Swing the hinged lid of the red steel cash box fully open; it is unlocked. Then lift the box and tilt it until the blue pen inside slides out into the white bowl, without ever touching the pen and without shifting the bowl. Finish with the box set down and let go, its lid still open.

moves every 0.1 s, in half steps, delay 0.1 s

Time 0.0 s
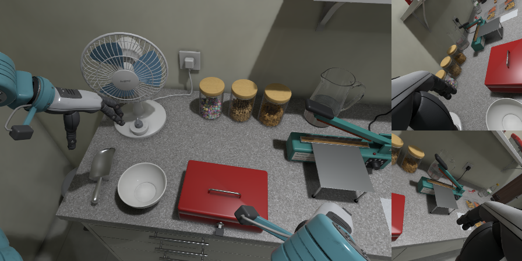C550 R548609284500600500579500561096t515488623i521606624m504606625e562567203 L444607343500600500421500439096t515512623i521394624m504394625e372606316

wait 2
L503504504498496498500
L505510507497492496500
L510516513495488495500
L515522518493482491500e502518500
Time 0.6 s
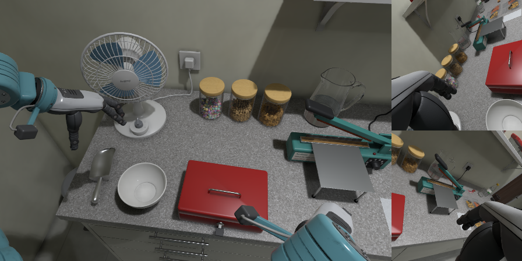C550 R548609284500600500579500561096t515488623i521606624m504606625e562567203 L446609345503600497425500433096t515512623i521394624m504394625e372607315

L520530523492478487500e508524501
L524536527492474485500e504526497
L528542526489470483500e506526497
L532548527487468482500e510530499
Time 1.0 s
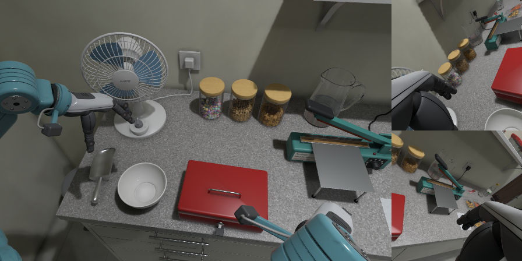C550 R548609284500600500579500561096t515488623i521606624m504606625e562567203 L452617350516598491441502420096t515512623i521394624m504394625e373612315

L538552527487468480500e508532497
L542558524487468480500e510538497
L550562521487470478500e514540498
L557562516488470475500e516540498
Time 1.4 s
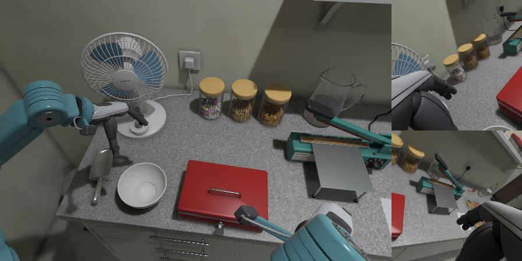C550 R548609284500600500579500561096t515488623i521606624m504606625e562567203 L463630355533593487461501408096t515512623i521394624m504394625e376619315

L562562507488472473500e520542497
L564560498488476472500e521544495
L568556494490478473500e524542496
L570552492496480474500
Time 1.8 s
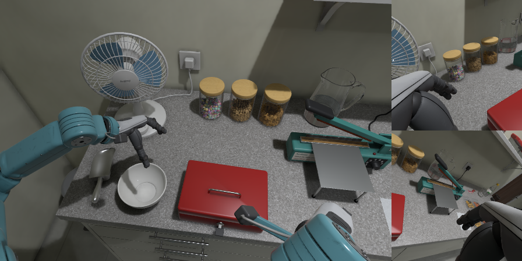C550 R548609284500600500579500561096t515488623i521606624m504606625e562567203 L477642355553584487478499402096t515512623i521394624m504394625e381627315

L569544486504484475500
L567534478506488475500e526536496
L568524470508492474500e524528498
L565516460508496473500e522526497
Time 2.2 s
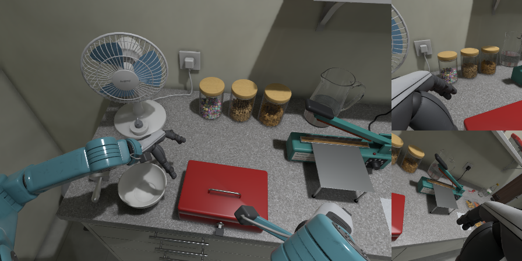C550 R548609284500600500579500561096t515488623i521606624m504606625e562567203 L493648350568573496486507401096t515512623i521394624m504394625e386635315

L560510455506502473500e521526495
L555504451504504475500e520522497
L549498452503506477500e520518499
L540496456501508482500e516514500
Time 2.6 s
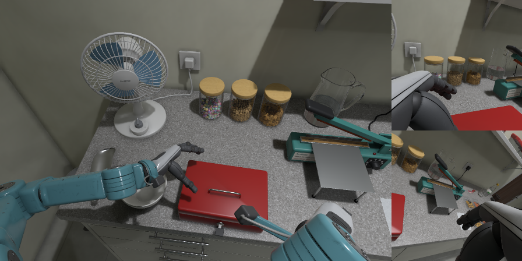C550 R548609284500600500579500561096t515488623i521606624m504606625e562567203 L503648341579562496486512402096t515512623i521394624m504394625e391640314

L531498461502506486500e512510500
L522496470500506488500e508506499
L513496480499504492500e504504497
L507498491499502496500e502502500
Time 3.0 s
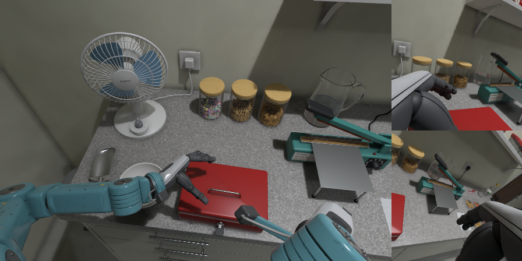C550 R548609284500600500579500561096t515488623i521606624m504606625e562567203 L509647334584555493483514402096t515512623i521394624m504394625e393641314

hold
L500502500
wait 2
L502504502t500495501i500505501m500506500
L504510501t500489501i500511501m500511500
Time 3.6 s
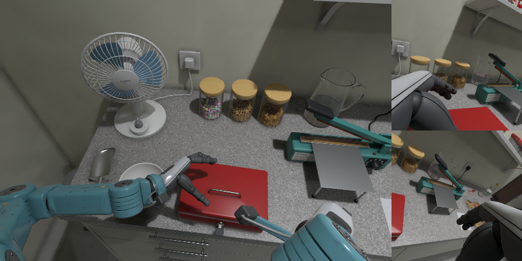C550 R548609284500600500579500561096t515488623i521606624m504606625e562567203 L509648334584554493483514402096t515511623i521395625m504395625e393642314

L506518501t500489501i500512501m500512500
L510526500t500487500i500512500m500512500
L512530500t500488500i500511500m500512500
L512530500t500488500i500511500m500512500
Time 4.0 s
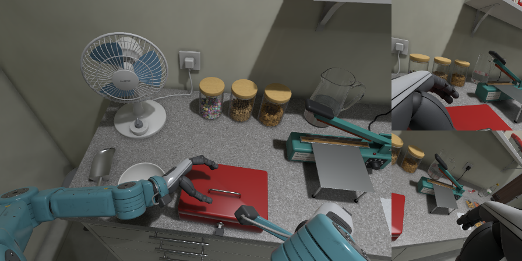C550 R548609284500600500579500561096t515488623i521606624m504606625e562567203 L511652334584554493482514403074t515498624i521409626m504408625e395645311

L510530500t500487500i500511500m500512500
L508528501t500488500i500512500m500512500
L506526499t500490500i500512500m500512500
L506524499t500491500i500511500m500512500
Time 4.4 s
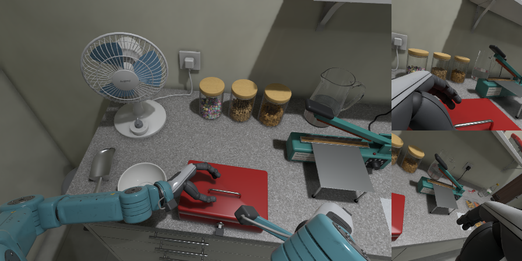C550 R548609284500600500579500561096t515488623i521606624m504606625e562567203 L513658334584554493482514403045t515483624i521423626m504423625e397649308

L504518499t500492500i500506500m500505500
L502512500t500497500i500504500m500504500
Lt500497500
Lt500498499i500504499m500502499
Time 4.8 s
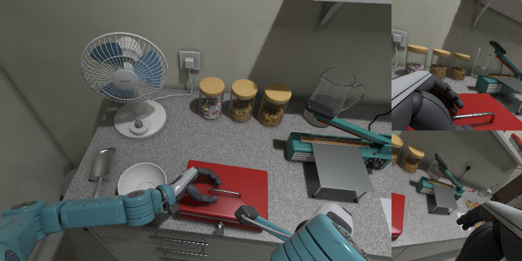C550 R548609284500600500579500561096t515488623i521606624m504606625e562567203 L514662334584554493482514403029t515476624i521432626m504431625e397650307

Lt501491498i500507498m500504499
Lt500499500i500499500m500501500
Lt500500501i500501501m500502501
Lt499499501i500502501m500504501
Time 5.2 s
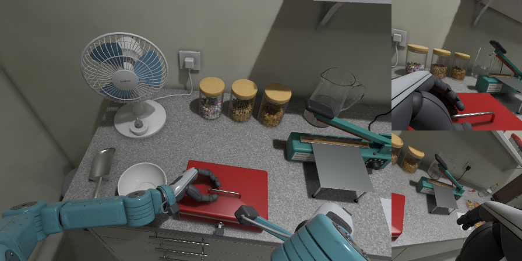C550 R548609284500600500579500561096t515488623i521606624m504606625e562567203 L514661334584554493483514403022t516471624i521435625m504434625e397650307

Lt500497500m500505500
Lt500495500i500506500m500506500
Lt500495500i500505500m500506500
Li500505500m500505500
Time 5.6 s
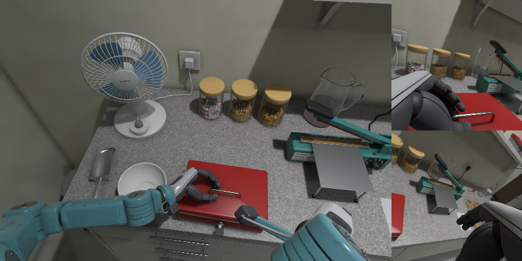C550 R548609284500600500579500561096t515488623i521606624m504606625e562567203 L514661334584554493483514403015t515469624i521439626m504439626e397650307

Lt500496500i500506500m500506500
Lt500495500i500506500m500506500
Li500506500m500506500
Lt500495500
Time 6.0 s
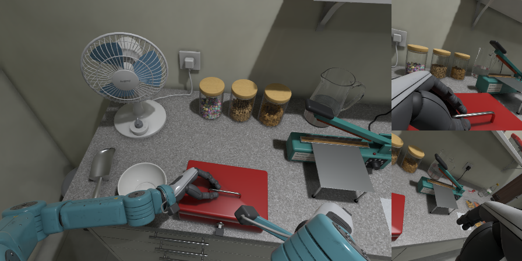C550 R548609284500600500579500561096t515488623i521606624m504606625e562567203 L514661334584554493483514403003t515464624i521445626m504446626e397650307

Lt500499499i500503499m500501499
Lt500494498i499506498m500501499
Lt501489496i499509496m500502498
Lt501487495i499511495m500503498
L500500500
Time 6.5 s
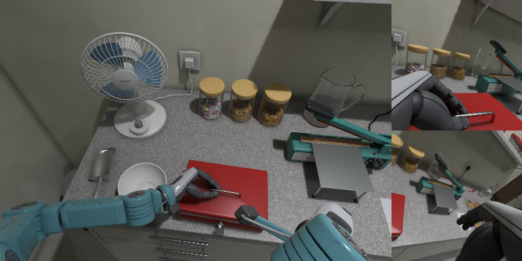C550 R548609284500600500579500561096t515488623i521606624m504606625e562567203 L514662334584554493483514402000t515462624i521447626m504451624e397650307

Lt502490497i499510497
L500494502496500501500t502495499i499507498m500500501e500490514
L501488506490500501500t502496499i499506498m500499501
L502480512482500503500
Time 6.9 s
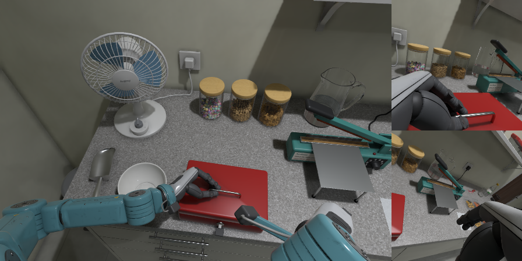C550 R548609284500600500579500561096t515488623i521606624m504606625e562567203 L514661334583554490483508402000t514463624i521448626m504451624e397649309

L502474516474500504500t503492498
L503468522468500505500t504490497i500506498m500501500
L504466528465500507500t504489496i500507497
L505464534465500507500t504488496i500508497m500502499
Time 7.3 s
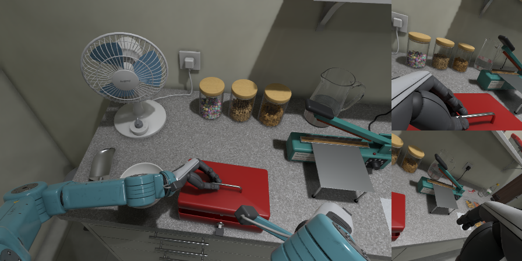C550 R548609284500600500579500561096t515488623i521606624m504606625e562567203 L515655338581554479483488402000t514462624i521448626m504451624e400641318

L506466538465500507500t504488496i499509496
L507468544462500506500t504487496i499510496
L507470549462500506500
L508472553462500506500
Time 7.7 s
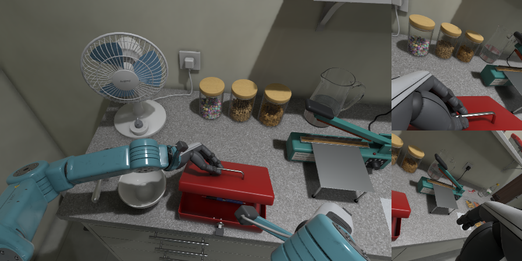C550 R548609284500600500579500561096t515488623i521606624m504606625e562567203 L516648347579550465484461409000t515461624i521448626m504452624e404633326

L508478555463500508500t503488496
L511486557463500508500
L511490557462500506500
L509498557464500505500
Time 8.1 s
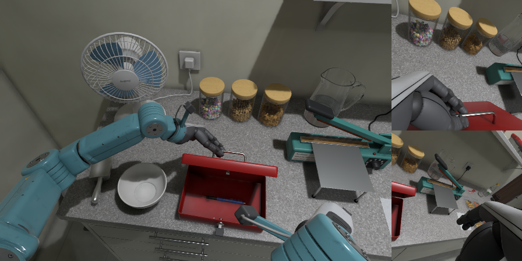C550 R548609284500600500579500561096t515488623i521606624m504606625e562567203 L518645358576542451487437424000t515461624i521447626m504452624e415630331

L509504559464500505500
L511510559464500505500
L510514555464500505500
L507516547469498507500
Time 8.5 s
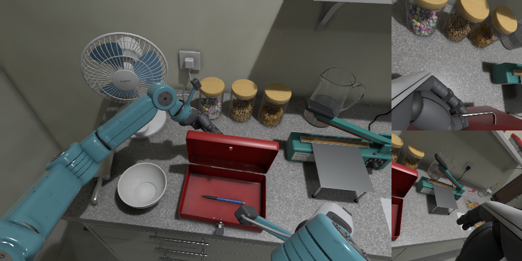C550 R548609284500600500579500561096t515488623i521606624m504606625e562567203 L521647371574529440490416447000t515460624i522446626m504452624e430626333

L506516540475498506500
L504514528482498503500t503490497i498513495
L501508518490500501500
L499504508496500503500
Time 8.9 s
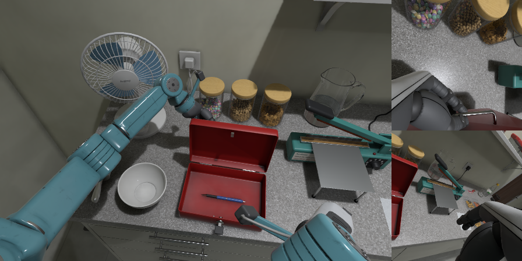C550 R548609284500600500579500561096t515488623i521606624m504606625e562567203 L521649376574524437492410457000t516459624i520445626m504452624e442620334

hold
hold
L498502502t501494498i500511497
Lt500498499i500504499
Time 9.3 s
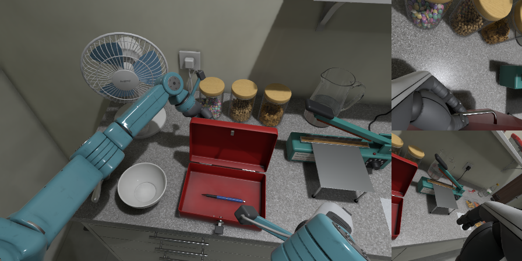C550 R548609284500600500579500561096t515488623i521606624m504606625e562567203 L521650376574524437493410457000t516459624i520446626m504452624e443619334

L500500502t500501500i500499500m500499500
Lt500502500i500495501m500498500
L501498504500498500500t500501500i500496500m500497500
L501498506502496500500t501502500i500494501m500497500
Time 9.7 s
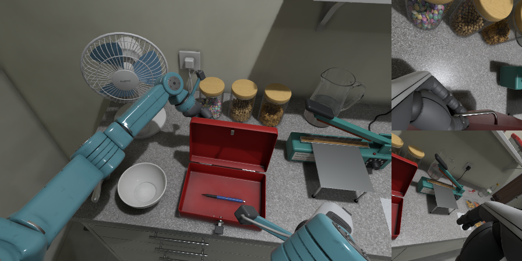C550 R548609284500600500579500561096t515488623i521606624m504606625e562567203 L521650377574524438493410457000t516462624i520444627m504450624e444619334

L502498514504494499500t500506500i499491500m500492501
L503494522508490501500t500512500i500486497m500486501
L506484529518490499500t499516501i501482495m500486501
L509468533530492498500t500519500i502480495m500483500
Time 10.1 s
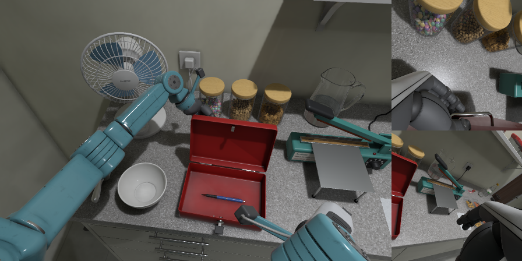C550 R548609284500600500579500561096t515488623i521606624m504606625e562567203 L523647382578530445495415447027t515474624i520429624m504436625e443619335

L513448530544496493500t500512500i501489500m500483500
L515434522555500490500t500506500i501497502m500489501
L514426502565502488500i500503502
L515424480571504489500e434512502
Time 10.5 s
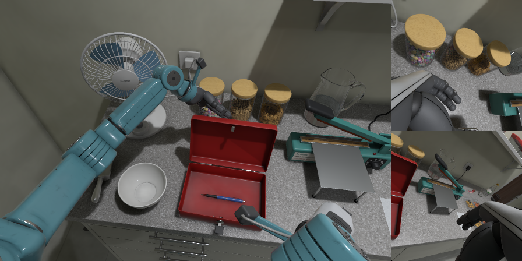C550 R548609284500600500579500561096t515488623i521606624m504606625e562567203 L525636386580543459491440421046t515483624i521422625m504422625e435620335

L515428451575508491500
L518436429573512491500
L522456418568522494500
L526476419561534501500
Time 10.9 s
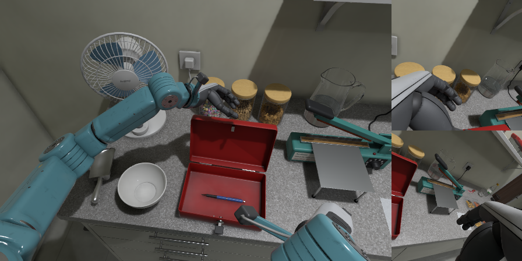C550 R548609284500600500579500561096t515488623i521606624m504606625e562567203 L530623372579557479478495403045t515483625i521423625m504423626e423622335

L531502425552546510500
L534522428545554519500
L538536430540560524500
L540542431538564527500
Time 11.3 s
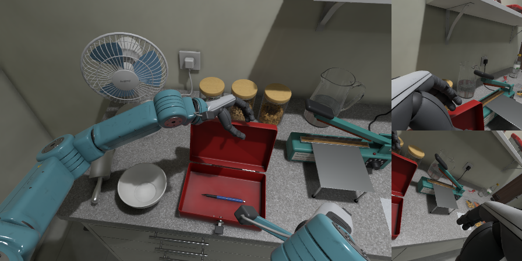C550 R548609284500600500579500561096t515488623i521606624m504606625e562567203 L536629356560575472440519422045t515483625i521423625m504423626e424622335

L542542431539564529500
L540542429539564529500
L540542427539564529500
L540546429538562527500
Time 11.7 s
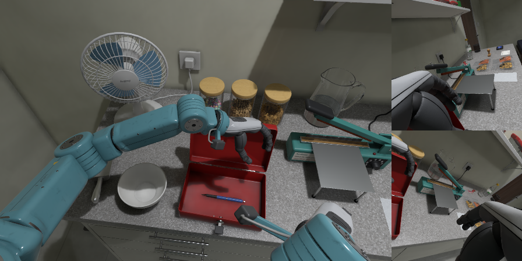C550 R548609284500600500579500561096t515488623i521606624m504606625e562567203 L543637343533591474411520459045t515483625i521423625m504423626e437620335

L537550440536558525500
L534556456534552523500
L530566481527542518500
L526576500520534515500
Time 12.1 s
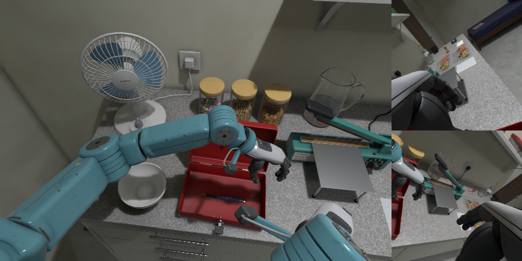C550 R548609284500600500579500561096t515488623i521606624m504606625e562567203 L550652334508599490400508502045t515483625i521423625m504423626e452619332

L522576513518526511500
L519568517515520508500
L513550516511514506500
L507532509507510505500
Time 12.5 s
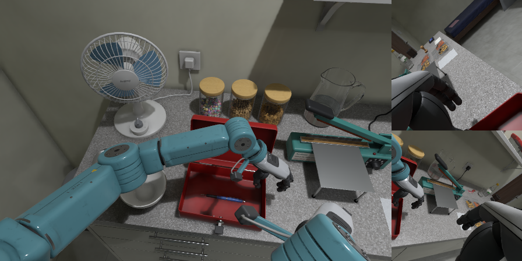C550 R548609284500600500579500561096t515488623i521606624m504606625e562567203 L553664337501600499401501515045t515483625i521423625m504423626e460621327

L503514506
L500504502
hold
hold
L501506504t500494500i500504500m500506500
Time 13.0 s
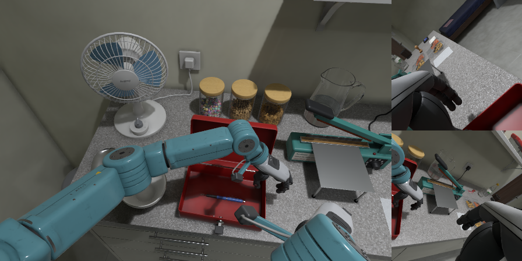C550 R548609284500600500579500561096t515488623i521606624m504606625e562567203 L554666338500600500402500518045t515483625i521423625m504423626e462621326

L503514506
L503526508500502500500t500494500i500505500m500506500
L503538508t500495500i500504501m500506500
L501546506t500495500i500504500m500506500
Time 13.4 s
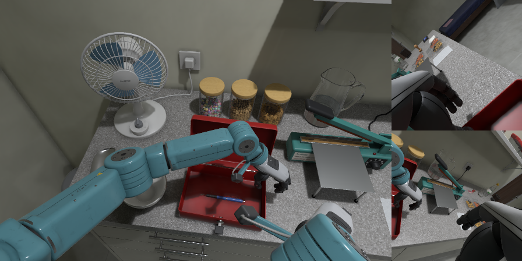C550 R548609284500600500579500561096t515488623i521606624m504606625e562567203 L554671340500600500402500518033t515477625i521428625m504430626e463623325

L500548502i500505500m500506500
L500544500t500495500i500507500m500506500
L500536500t500495500m500506500
L500524500t500495500i500505500m500506500
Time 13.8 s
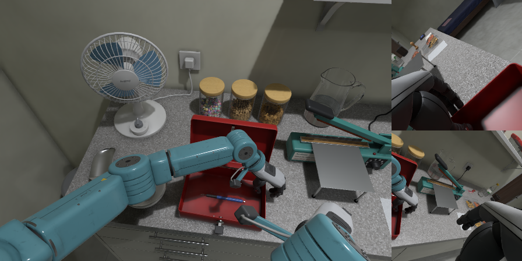C550 R548609284500600500579500561096t515488623i521606624m504606625e562567203 L554680340500600500402500518022t515472625i521434626m504436626e465626322

L500514500t500495500i500506500m500506500
L500506500t500495500i500506500m500506500
Lt499494500i500506500m500506500
Lt499494499i500507499m500506499
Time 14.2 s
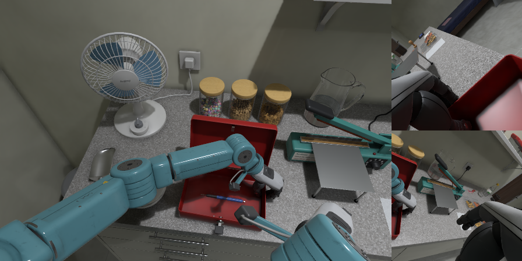C550 R548609284500600500579500561096t515488623i521606624m504606625e562567203 L554682340500600500402500518009t516467625i521441626m504444626e465627322

Lt500494499i500507499m500505499
Li500506500
Lt500499499i500502500m500501500
Lt501486495i500506497m500504498
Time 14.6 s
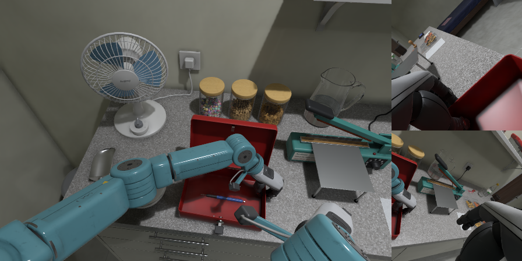C550 R548609284500600500579500561096t515488623i521606624m504606625e562567203 L554682340500600500402500518001t515464625i521447626m504448625e465627322

Lt503474488i499514492m501508495
Lt504465483i499519489m501511494
Lt504467483m501511494
L502498500
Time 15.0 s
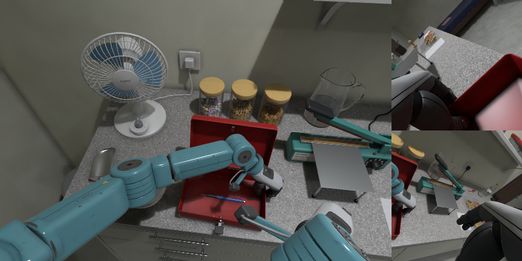C550 R547609284500600500579500561096t515488623i521606624m504606625e562567203 L554682340500600500402500518000t515461624i520450624m505449625e465627322

L502492500
L502480500500500498500
L502460500499500496500m499512493e487484518
L498442500499500494500
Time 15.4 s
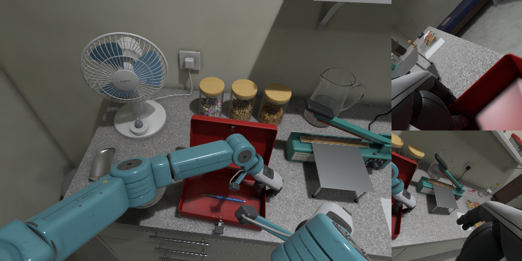C550 R548609284500600500579500561096t515488623i521606624m504606625e562567203 L554679340501600500402501519000t515461624i520449624m506449625e463626323

L494430501499500492500
L490424501497500492500
L484424502497500490500
L480424503498500486500
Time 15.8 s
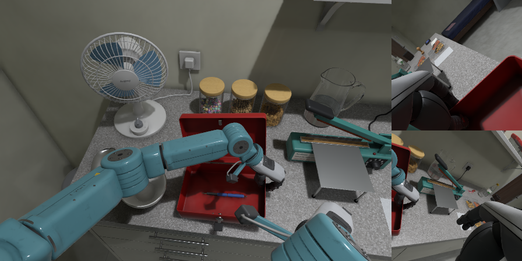C550 R548609284500600500579500561096t515488623i521606624m504606625e562567203 L552667340506600499402506519000t515462624i520450624m507449624e457622328

L476420504496500484500
L474414504494500485500
L470408504489498483500t505466483i500516491
L468406505489496481500
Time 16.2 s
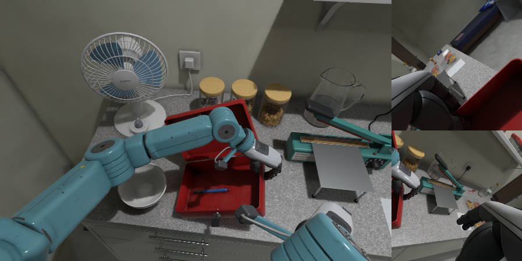C550 R548609284500600500579500561096t515488623i521606624m504606625e562567203 L547648341521598494404522517000t515463624i520450624m507448625e447621333

L460406504487496482500e450480518
L452406503487498484500t505466483m498515492e446478516
L442410505492498485500e437482513
L436418506493498483500e433486510
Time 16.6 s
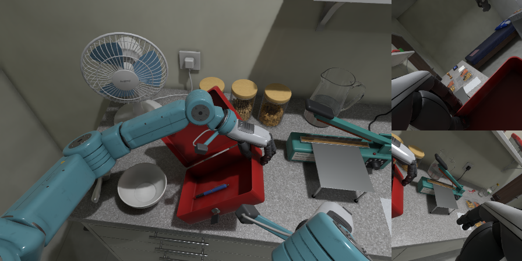C550 R548609284500600500579500561096t515488623i521606624m504606625e562567203 L538629342539591486410541512000t516462624i520448624m505447625e433619336

L428428507493500481500e424488505
L422434506493502481500e419488500
L418440506493502479500e414488495
L414444507493502479500e411486487
